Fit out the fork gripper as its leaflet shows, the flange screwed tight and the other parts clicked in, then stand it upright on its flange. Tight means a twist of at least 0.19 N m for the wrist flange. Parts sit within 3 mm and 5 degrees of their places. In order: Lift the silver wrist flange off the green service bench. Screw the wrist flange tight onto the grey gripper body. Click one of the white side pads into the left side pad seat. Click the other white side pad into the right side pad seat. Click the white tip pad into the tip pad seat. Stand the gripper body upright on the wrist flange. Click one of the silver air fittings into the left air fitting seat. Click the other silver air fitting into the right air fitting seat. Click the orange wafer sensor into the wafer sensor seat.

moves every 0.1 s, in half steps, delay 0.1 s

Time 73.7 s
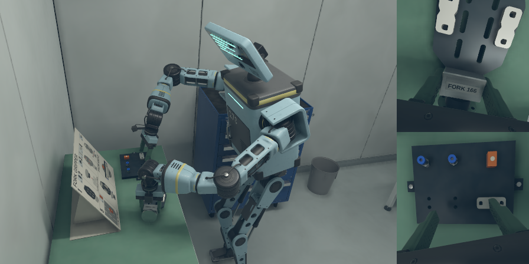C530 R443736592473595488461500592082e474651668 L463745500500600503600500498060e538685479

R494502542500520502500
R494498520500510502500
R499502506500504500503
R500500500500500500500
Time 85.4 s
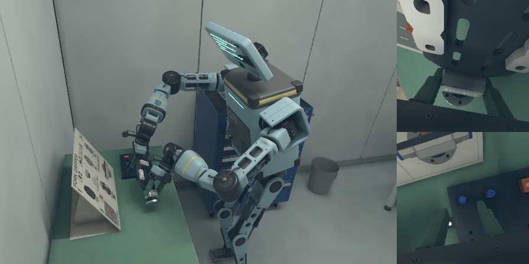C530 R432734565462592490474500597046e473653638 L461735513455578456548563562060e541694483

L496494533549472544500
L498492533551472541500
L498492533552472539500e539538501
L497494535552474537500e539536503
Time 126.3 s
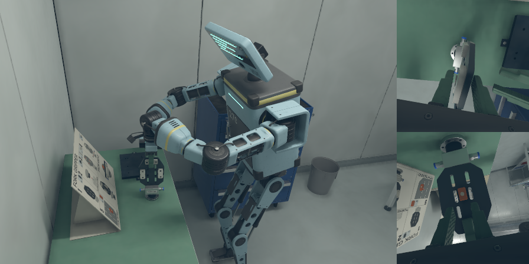C530 R459711546512538408599501514027e481686667 L461705530497600501486499599031e525664487

R495464548 L500500498
R495472538 L500494498
R497482527 L500478500
R499490516 L504464497
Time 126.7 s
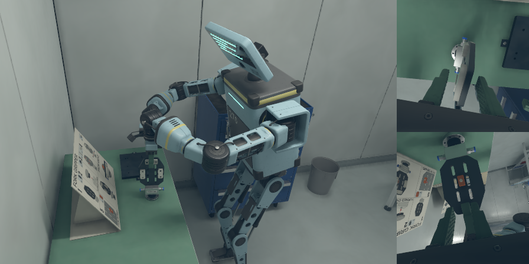C530 R458703556513538408599501514027e482681677 L461703530497600500486500599045e525663487

R498496509500500500500 L512452489
L524450477e515464473
L538456462502500500500e530458454
L547464450e544460443
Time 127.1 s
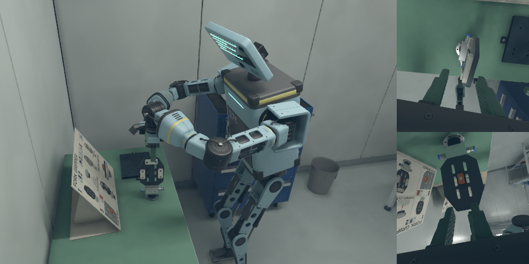C530 R457702558513537408599501514027e482680679 L466691525497600500487500599045e529655481

L551474449e548468444
L546482454e544480453
L534492467
L523496479
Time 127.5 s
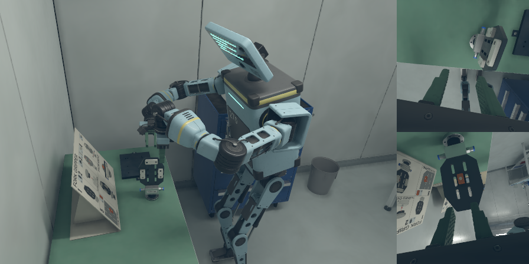C530 R458702558513538408599501514027e482680679 L475687516497600500487499599045e536650472

L510498490
hold
hold
hold
hold
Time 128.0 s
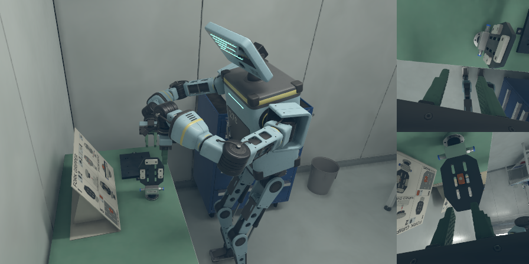C530 R458702558513538408599501514027e482680679 L477686514497600500487499599045e539650470

hold
R504502499
hold
hold
hold
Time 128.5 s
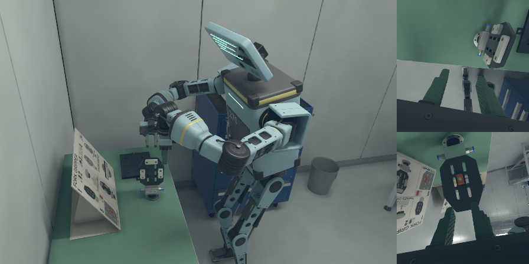C530 R458702558513538408599501514027e482680679 L477687514497600500487500599045e539650470

hold
hold
hold
hold
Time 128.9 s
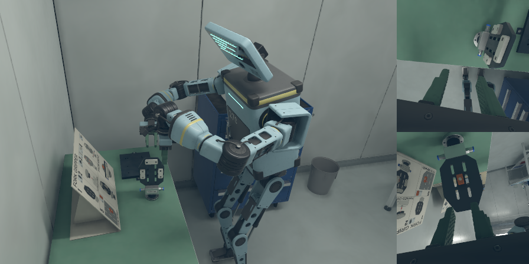C530 R458702558513538408599501514027e482680679 L477687514497600500487499599045e539650470

hold
hold
hold
hold
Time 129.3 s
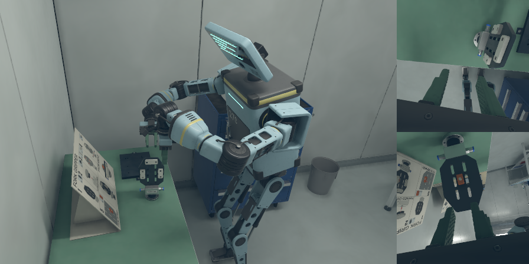C530 R458702558513538408599501514027e482680679 L477687514497600500487499599045e539650470

done
